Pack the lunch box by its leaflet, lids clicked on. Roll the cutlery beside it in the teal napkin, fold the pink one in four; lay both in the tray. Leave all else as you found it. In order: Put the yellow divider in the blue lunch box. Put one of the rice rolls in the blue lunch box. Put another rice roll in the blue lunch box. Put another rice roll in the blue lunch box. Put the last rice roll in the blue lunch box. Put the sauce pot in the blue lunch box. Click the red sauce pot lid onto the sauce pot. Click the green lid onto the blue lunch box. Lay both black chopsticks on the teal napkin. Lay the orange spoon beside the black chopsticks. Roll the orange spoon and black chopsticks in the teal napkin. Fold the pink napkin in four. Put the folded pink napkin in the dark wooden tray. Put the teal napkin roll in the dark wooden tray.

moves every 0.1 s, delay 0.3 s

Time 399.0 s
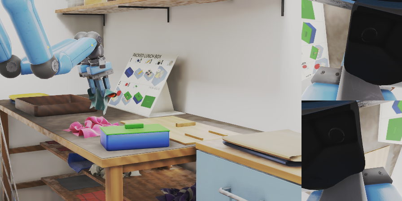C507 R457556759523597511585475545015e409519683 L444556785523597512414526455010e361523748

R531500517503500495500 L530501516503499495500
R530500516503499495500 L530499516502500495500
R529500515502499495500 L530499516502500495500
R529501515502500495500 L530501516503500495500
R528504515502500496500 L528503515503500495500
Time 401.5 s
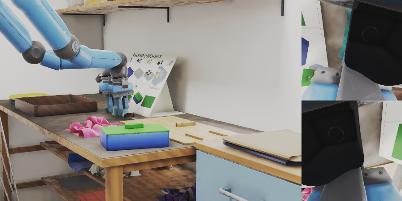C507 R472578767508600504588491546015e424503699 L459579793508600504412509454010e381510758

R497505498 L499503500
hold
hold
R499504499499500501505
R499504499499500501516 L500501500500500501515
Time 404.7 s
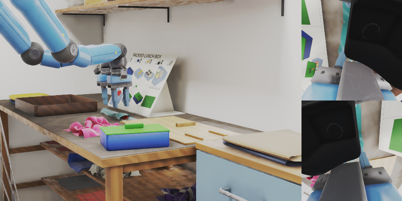C507 R470568763505600502589495546040e423506696 L456569789505600502412505453033e380512757

R502487458500503499503 L494486467500497499504
R502489458500504499500 L495488466500497499500
R502490457501504499500 L496490465500497499500
R503493456501504499500 L496492462500497499500
R504495456500504499504 L498494460500497499504
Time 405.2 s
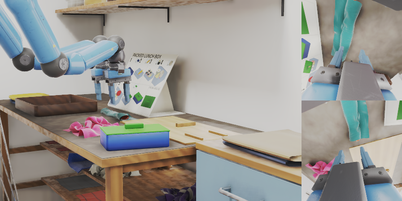C507 R471561741507600504591492541051e417518680 L453561772507600504415508448051e374517749

R504496456500505499500 L498496460500497499500
R504496456501505499500 L499496460500497499500
R504496456501504499500 L499497460500497499500
R504496457500504499504 L499497460500497499504
R504497457500505499500 L499496459500497499500
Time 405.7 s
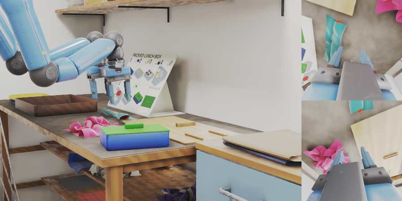C507 R472557717510599506594489533055e411525665 L451557751509599505418510443055e370521740

R504497458501505499500 L499496461499497500500
R503497466 L499497469499498500500
R502498477500502500500 L499498479500498499500
R501499489 L500499490
hold
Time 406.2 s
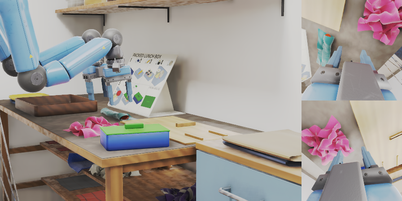C507 R474555692512599507596487525059e403528652 L450555728510599506422512438059e369521731

hold
hold
R500505498499497501497 L501505496499498501497
R500510495498493502492 L502510492498495503492
R500515493497489503500 L504515488498493504500
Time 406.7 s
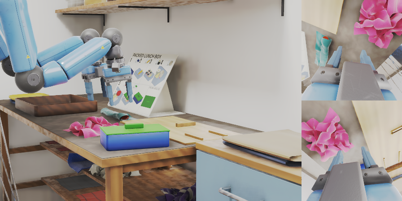C507 R475555689512599507596487524059e402529652 L450555725511599506423512437059e368521731

R500519491497486504486 L505518485497491504490
R500520490496485505500 L506520483497491504500
R500519491496486505497 L506519484497491504497
R500515493497489504500 L504515487498492503500
R500510495498492502500 L502509492498495502500
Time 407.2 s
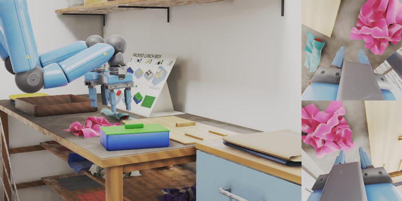C507 R475563685505600504591494542045e402529651 L452563719504600503431505428045e372520729

R500504497 L501504496
R499501499500499500500 L500501499500499500500
hold
hold
R500503500 L500503499500499500500
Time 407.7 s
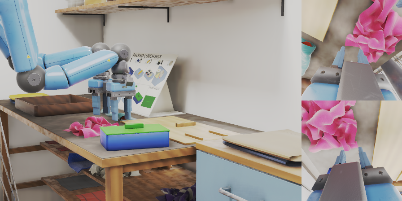C507 R475569682500600500583500555042e404528651 L454569714500600500438500422042e376517727

R499508500500500500496 L500508498500498500503
R498513499 L500513497500497500500
R498516499500500500494 L500515496500496499505
R498516499 L499516496500496500500
R498515499 L499515497500496500500
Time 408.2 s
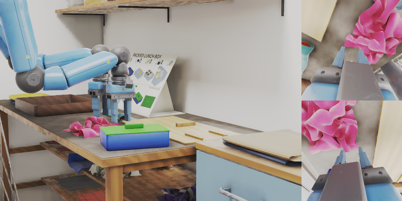C507 R474571682500600500583500555042e403529651 L454571714499600500440500420042e376517727

R499511500 L500511498
R500507500 L500508500
R500505500 L500506500
R500505500 L500505500
R499505500 L500504500
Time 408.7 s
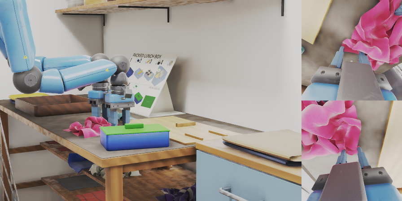C507 R474579682500600500583500555036e401529650 L454579712500600500445500417047e375517727

R499503500 L500502500
L500502500
R500502500
hold
L500502500500499500500
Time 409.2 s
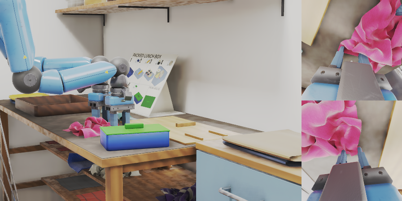C507 R474581682500600500583500555036e401529650 L454581712500600500445500417047e376517727

hold
hold
R500503500499500502500
R499503500498500504495 L500502500500500500493
R499503500498500503500
hold
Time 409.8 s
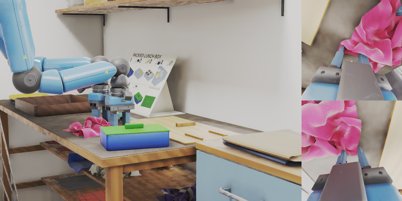C507 R474581682500600500583500555036e401529650 L454581712500600500445500416047e376517727

hold
hold
hold
R498503499499500501496 L500502500500500500496
L499502499
R498503498499500501496 L498502498500500500494
